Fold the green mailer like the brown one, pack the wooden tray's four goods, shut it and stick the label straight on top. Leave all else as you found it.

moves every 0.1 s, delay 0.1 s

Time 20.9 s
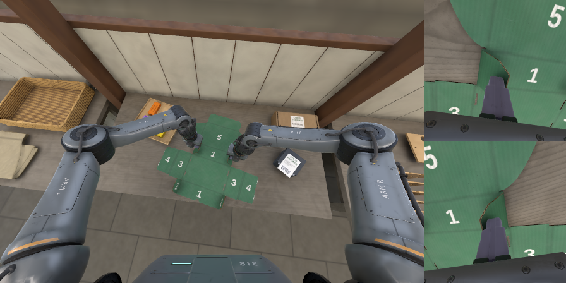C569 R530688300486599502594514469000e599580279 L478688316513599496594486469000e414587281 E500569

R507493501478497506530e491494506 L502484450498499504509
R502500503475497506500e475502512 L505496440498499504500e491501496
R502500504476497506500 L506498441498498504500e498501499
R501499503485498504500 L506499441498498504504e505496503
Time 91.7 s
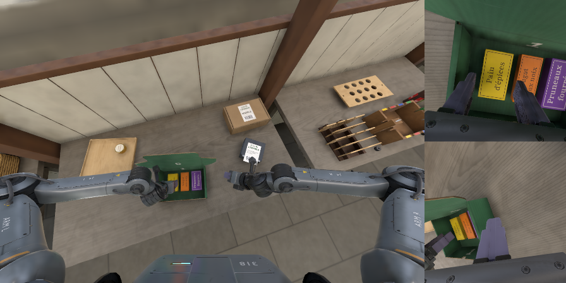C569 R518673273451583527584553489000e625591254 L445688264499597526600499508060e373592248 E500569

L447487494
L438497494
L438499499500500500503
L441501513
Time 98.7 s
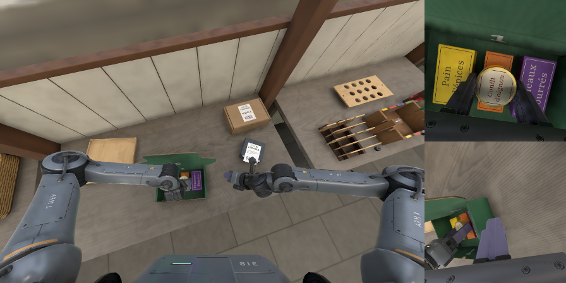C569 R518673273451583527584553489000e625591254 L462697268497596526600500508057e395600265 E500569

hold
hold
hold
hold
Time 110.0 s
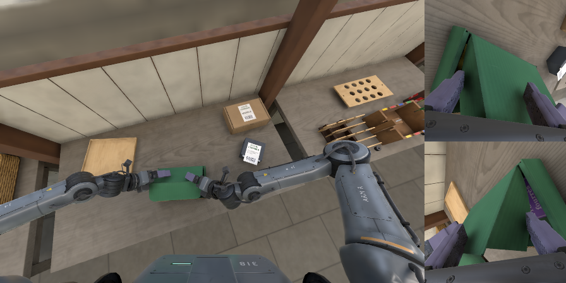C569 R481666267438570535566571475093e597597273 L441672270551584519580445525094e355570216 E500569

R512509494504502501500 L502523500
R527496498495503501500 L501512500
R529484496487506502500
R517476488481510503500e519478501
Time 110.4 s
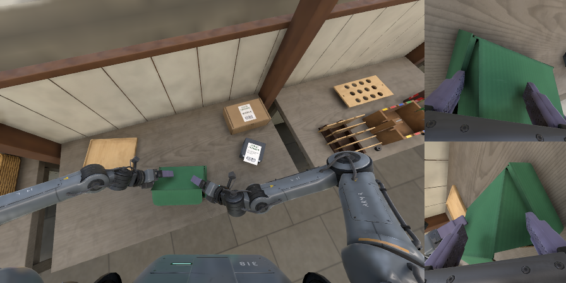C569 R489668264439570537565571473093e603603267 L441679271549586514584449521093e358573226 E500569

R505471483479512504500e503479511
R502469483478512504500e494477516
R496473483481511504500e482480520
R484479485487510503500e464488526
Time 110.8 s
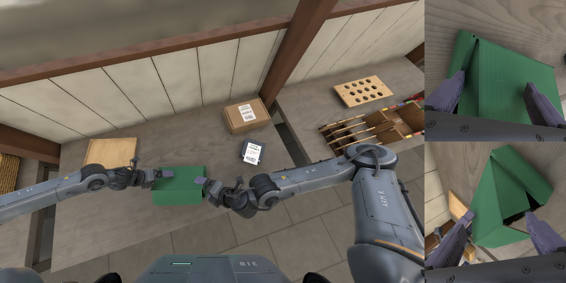C569 R491655258439575526552563442093e607593270 L441679271548587514584450522093e358573227 E500569

R469487487495506502500
R457495491504502501500
R460508496506502500500e445515514 L502504500501500501500
R475522502502503501500e476513501 L502504501501500503500
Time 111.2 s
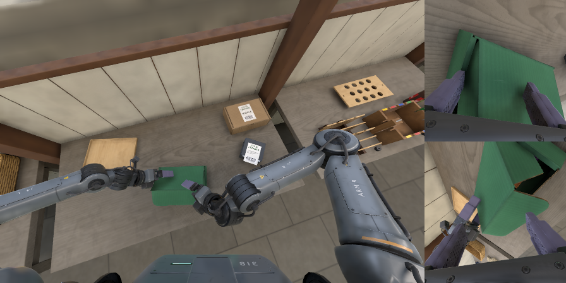C569 R479650253439574527545561435093e587593280 L441679271548587514584450522093e358573227 E500569

R491530509498504501500e501510496 L503506501500500506500
R500530513496505502500 L503507501500499508500
R503528513495506503500 L503508501500499510500
R504527509495507503500 L504509501499499513500
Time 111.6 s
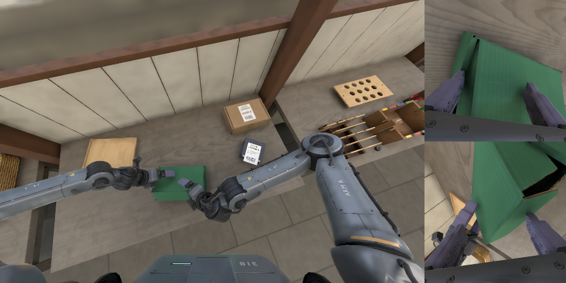C569 R472663256439574530539560431093e582598279 L441680271538591514589460523093e359574231 E500569

R505525505495507503500 L503510501499499514500
R505523500495506503500e504510493 L503510501500498513500
R505519497495506503500e503509494 L502509501500498512500
R505514496495507503500 L502508501499499510500
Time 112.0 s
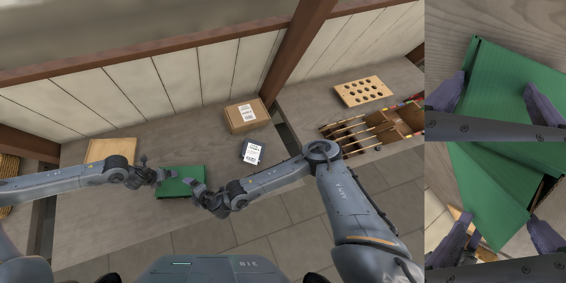C569 R473673257439573529529555422093e585602276 L442682271519597513594479526093e365576243 E500569

R515505490491509504467 L502508501499499509500
R532492478485512507500 L501508501500498510500
R535487478482514512460 L501509501500498510500
R520489491482515518460e548508465 L501508502499499510500
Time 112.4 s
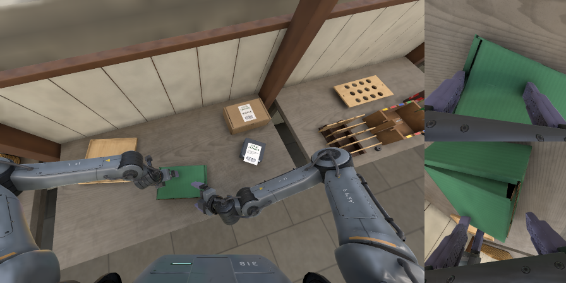C569 R481674252438573527515545412093e594605271 L443684271506599512596491527093e373578254 E500569

R509493502483515521460e539511463 L501502502500499507500
R507494505484515522460e530507468 L500491502
R507493507485515522470e523505473 L503486494499495499469
R509495507485516522500e520505475 L508490479496487498500
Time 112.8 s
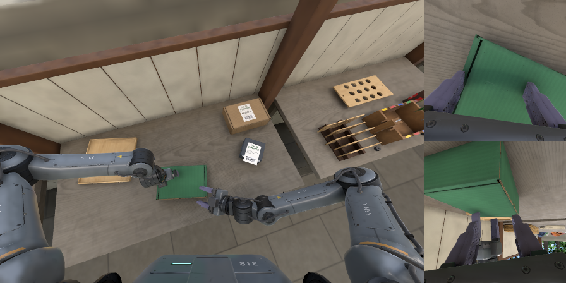C569 R487671250424560525484519403053e611608256 L443683272496599512596500528093e379579262 E500569

R512497508484516521500 L513497467493481497460
R513497508484515521500 L514499464492479496460
R516498511485516522500 L516502467494484497460e510509506
R519499512485516522500 L521507468497493499460
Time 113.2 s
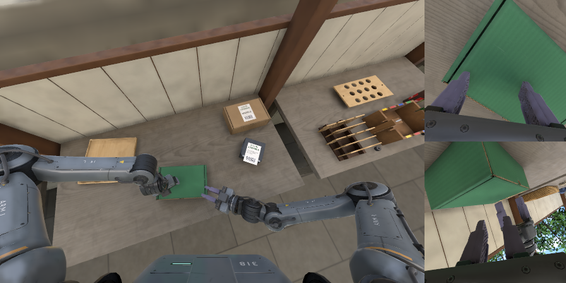C569 R493669254414537534457482411026e619610246 L448681258500600501584499554071e381581263 E500569

R524502514485516521500 L519512476499499500466
R529505516484516521500 L509516488500500500500
R535509519485516521500e506504480 L501513497
R543513523485517521500e505504481 L500507500
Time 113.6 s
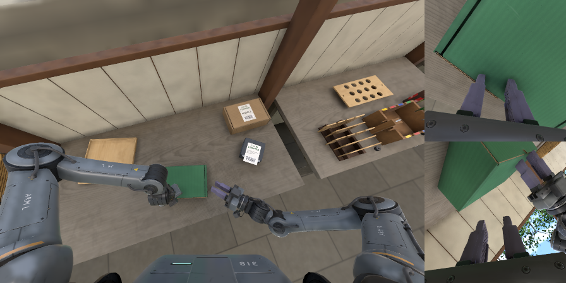C569 R504670261415519549449447432026e623613235 L454686249500600500582500557030e388588267 E500569

R549516524485517521500e504506480 L498496501
R550516523485517521500e502508479 L493478504
R545513521485517521500e500509480 L483467511
R539510519485517521500e497510481 L472473520
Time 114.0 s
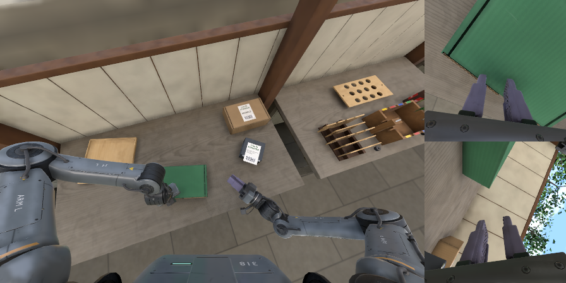C569 R525676271426507567456419460026e625615227 L452679251500600500582500557030e386585266 E500569

R534507515485518521500e496510483 L466483524
R530504512484518521500e496509484 L464489527
R527503511484517522500e496507486 L464492529
R524502510485517522500e497506482 L464493529
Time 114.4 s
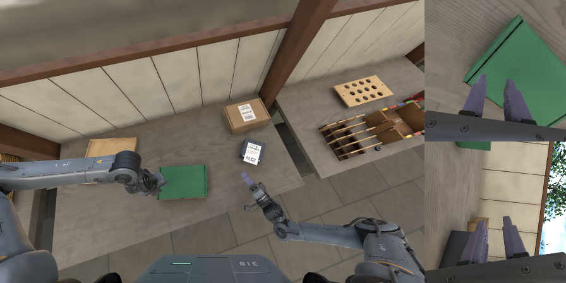C569 R539679277442504581475404487026e624618219 L439673260500600500582500557030e372574255 E500569

R519509512490514517500e492512480 L472494522
R516523516499509510500e481522482 L486497509
R512523516504505504500e478522489
R505512508
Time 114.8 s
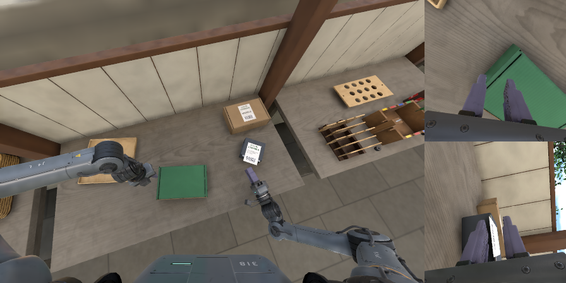C569 R549686284459501591500400501026e620624211 L428670269500600500583500557030e366569246 E500569

hold
R501500500500501500500
R500500500
hold
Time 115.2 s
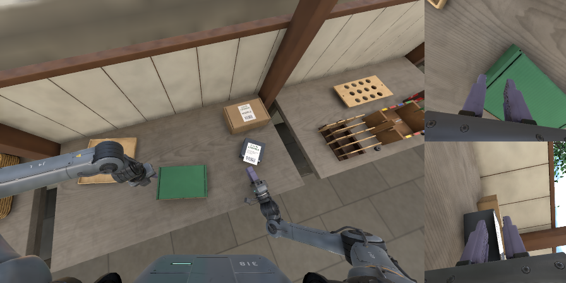C569 R550687285461500592500400500026e617627210 L428670269500600500583500556030e366569246 E500569

hold
hold
R499500500
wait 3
R502501506500500500497
R505501512500500500496
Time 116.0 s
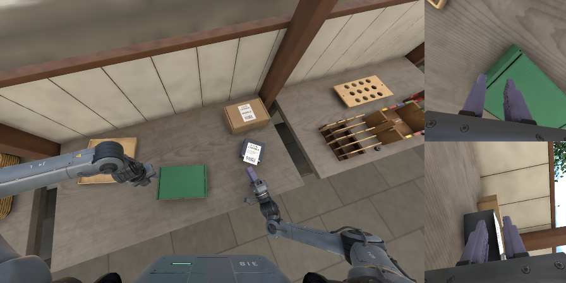C569 R549687285461500592500400500026e617627210 L428670269500600500583500556030e366569246 E500569

R506500514
R506500513
R506501512500500500496
R506501512
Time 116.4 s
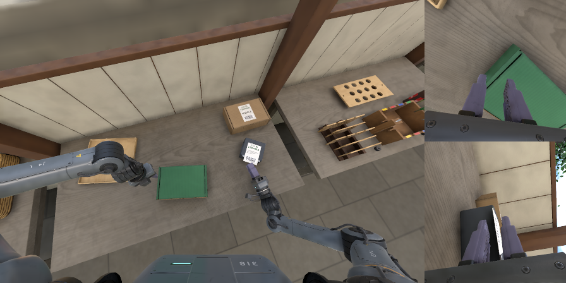C569 R552688290461500592500400500022e617627212 L428670269500600500583500556030e366569246 E500569

R503500507
R501500502
hold
R500500500500500500480
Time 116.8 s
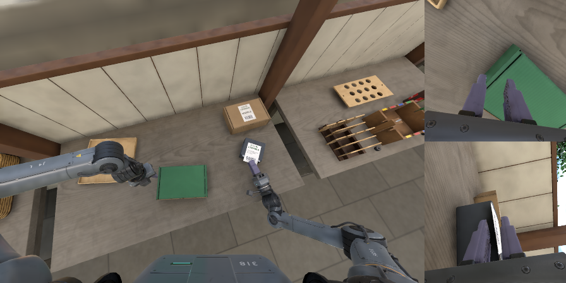C569 R553688294461500592500400500020e617626213 L428670269500600500583500556030e366569246 E500569

hold
hold
hold
hold
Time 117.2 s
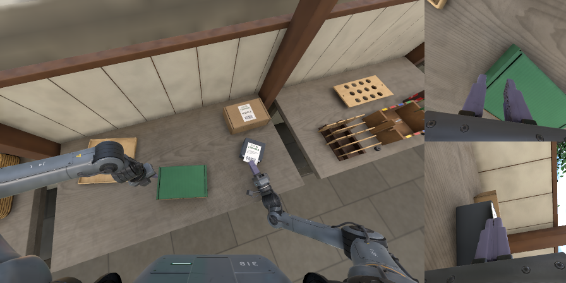C569 R553688294461500592500400500000e617626213 L428670269500600500583500556030e366569246 E500569

hold
R499497498
R499493496
R497487492
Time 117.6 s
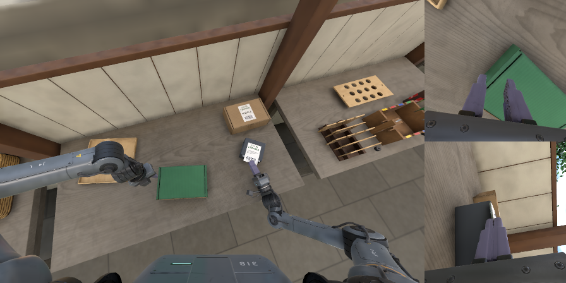C569 R553686293461500592500400500000e618626213 L428670269500600500583500556030e366569246 E500569

R494481489
R480476485500498500500e510491501
R464476480499495500500e504495503
R450484479499494500500e494505502
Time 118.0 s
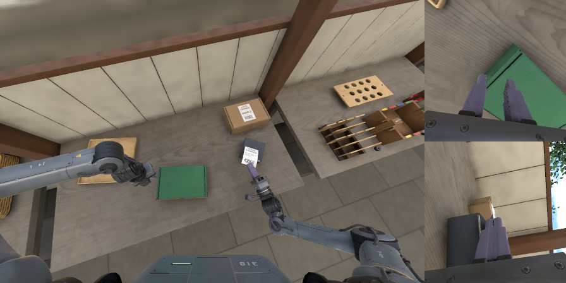C569 R546678288459500591500400500000e622622213 L428670269500600500583500556030e366569246 E500569

R442495478499493500500e483516501
R438499477499492501500e478520501
R439500477499492500500e475520501
R440500477499492500500e473519501
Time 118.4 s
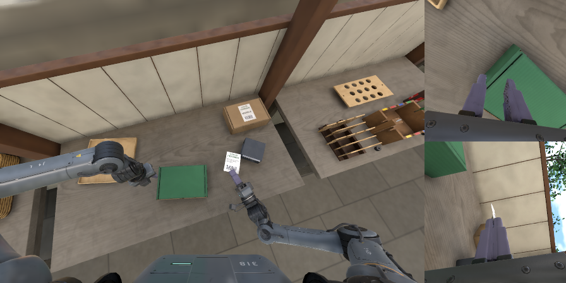C569 R521675278449502586500400502000e616628213 L428670269500600500583500556030e366569246 E500569

R439500477498492500500e471519501
R439500477498492500500e468519501
R440500477499492500500e466518501
R440500477499492500500e464517501
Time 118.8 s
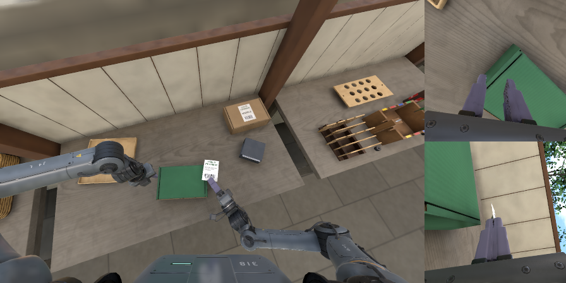C569 R494675267439504579500400504000e603636213 L428670269500600500583500556030e366569246 E500569

R440500476498493500500e462516500
R440500476498492500500e461514499
R444500478499492500500e463511499
R466500488e476506500
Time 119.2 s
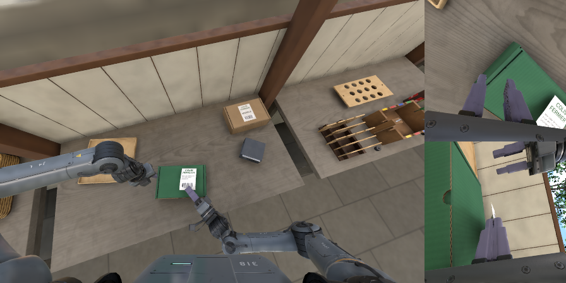C569 R468675256430505572500400506000e586643213 L428670269500600500583500556030e366569246 E500569

R489500496
hold
hold
R501504501499500500500 L519503504
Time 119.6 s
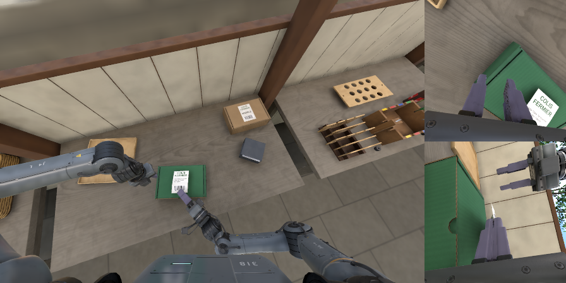C569 R462675254429505570499400507000e579645213 L428670269500600500583500556030e366569246 E500569

R501509501498500500500 L538506508500501500500
R502511501497500500500 L545507511
R501510500 L543507509
R500510500498500500500 L543507509e540508537
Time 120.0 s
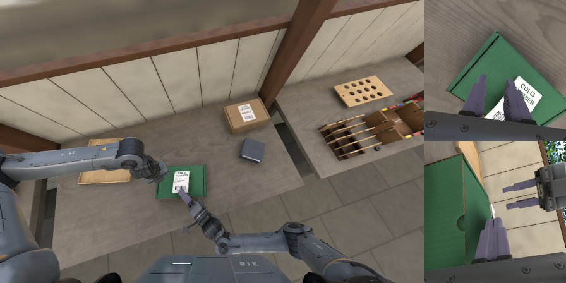C569 R462679255429507570499400510000e579645212 L443673272500600500583500556030e375573259 E500569

R501510500497500500500 L542509509
R500506500 L532519507500501500500
R500503500500500500513 L521529504
L510527502
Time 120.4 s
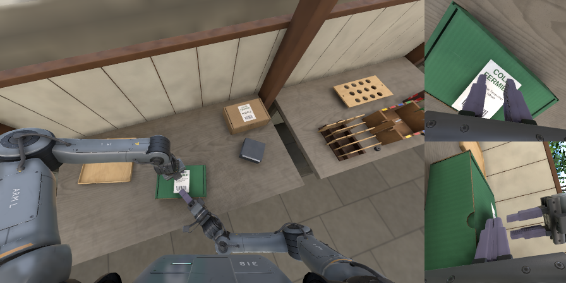C569 R462682255429509570499401512000e579645211 L459680276500600500583500555030e392578272 E500569

R500499500 L503519501
R499497500 L500509500
R500496499
R500498499 L499505499
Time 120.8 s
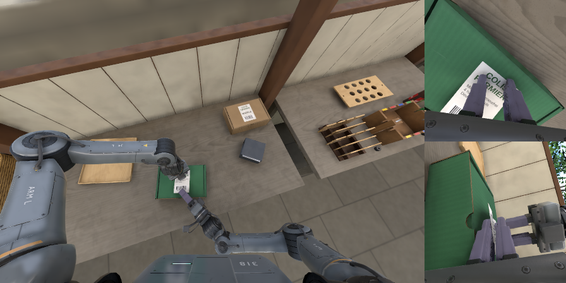C569 R462682255429509570500401512013e579645211 L461686276500600500584500555029e395583273 E500569

R500499498
R501498489
R502497477 L499504499
R503496463e502500484 L499498498
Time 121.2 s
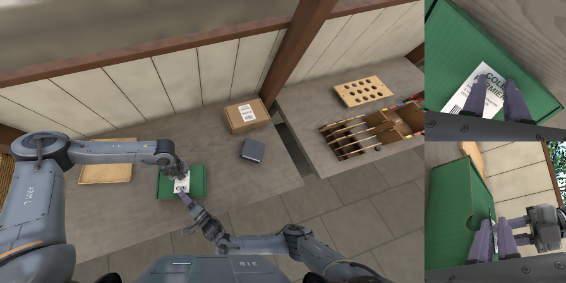C569 R462681251429509570499401512013e579645210 L461686276500600501584499555029e395583273 E500569

R504495458500500500504e502500482 L499492494
R507494473 L500491485
R511493491500500500509 L502496477
R514493500 L502500473e502503500
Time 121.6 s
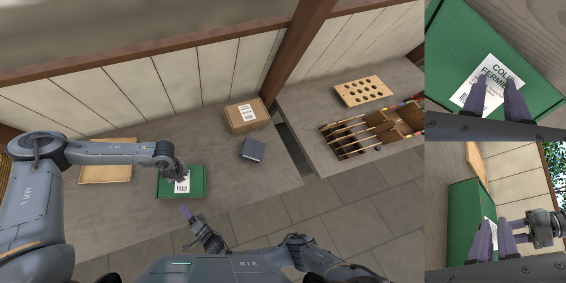C569 R465678238429509570499401512017e581645204 L461683271500600500583500555030e394582273 E500569

R514493500500500500505 L502501472
R514494500 L500506482
R514494500500500500504 L500512492
R513493500 L500511498
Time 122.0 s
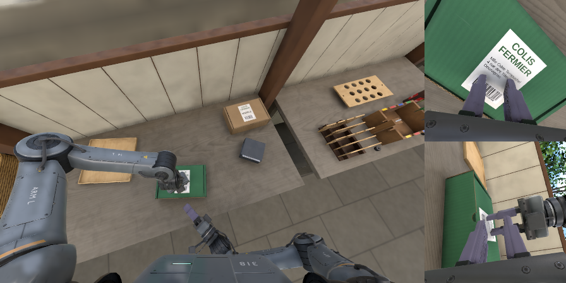C569 R471676238429509570499401512031e587643204 L462685262500600500583500555030e395585273 E500569

R513493500500500500505 L500506500
R514494500
R514494500500500500505
R514493499
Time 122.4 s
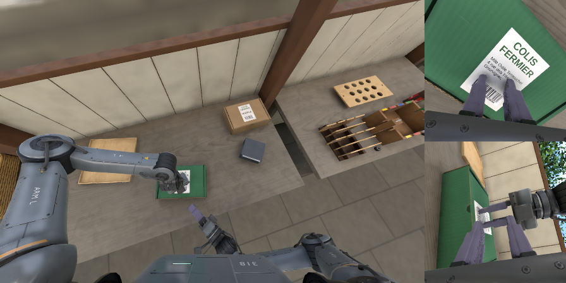C569 R477673238429509570499401512041e593641204 L462686262500600501584499555029e395586272 E500569

R514493499500500500504e513495504 L500505499
R514493500e512495505 L500498499
R514493500500500500505 L499489500499500500503
R514493499 L494473505
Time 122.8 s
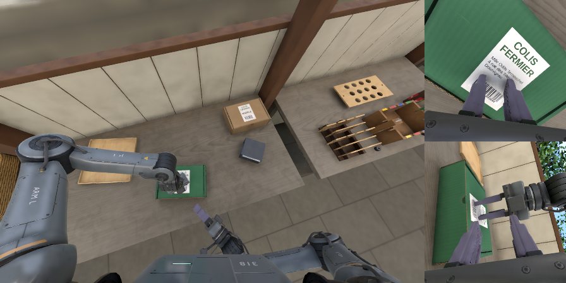C569 R483669238429510569499401512050e599639206 L462685262500600501584499555030e395586272 E500569

R513493500501500500505 L486463510500500498509
R513493500 L471469513500500496500
R513494499500500501505 L458482511500500494507
R513494499 L453490510500500493500
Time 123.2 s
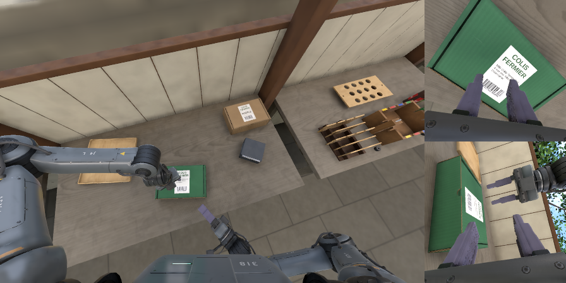C569 R489666237429509569499401512060e605635206 L452672266505600501583496555044e384577267 E500569

R512494499 L452493511500500492507e451482438
R508497500 L451493511500500492500
R502499500 L451493511500500493507
L452493511501500493500
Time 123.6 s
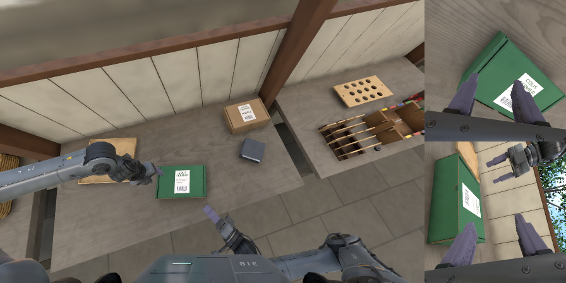C569 R493664237428509569499401512060e610632206 L434669270515599501582487555053e363569240 E500569

L455493510501500493500
R500500500 L472496505
L491499502500500499500
hold
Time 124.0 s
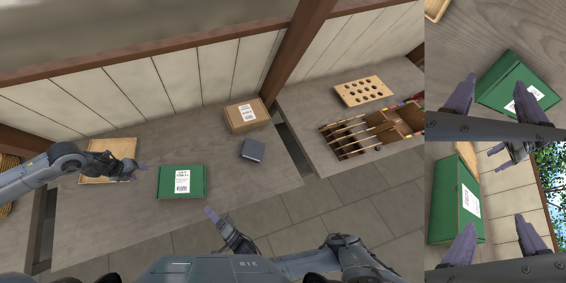C569 R493664237428509569500401512060e610632206 L416666273524597502581479555060e356567222 E500569

hold
L500500500
hold
hold
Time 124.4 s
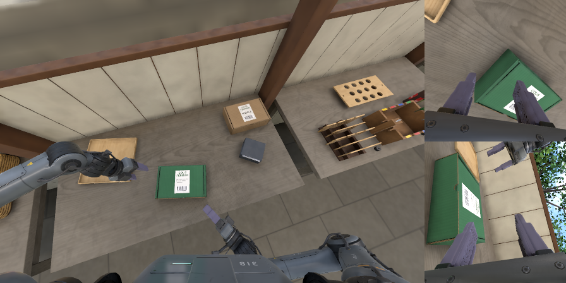C569 R493664237428509569500401512060e610632206 L416666274524597501581479555060e356567222 E500569

hold
hold
hold
hold
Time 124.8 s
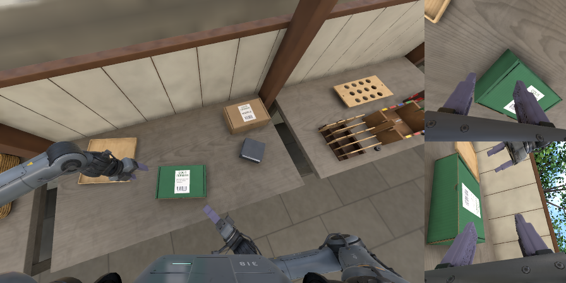C569 R493664237428509569500401512060e610632206 L416666274524597501581479555060e356567222 E500569

hold
hold
hold
hold
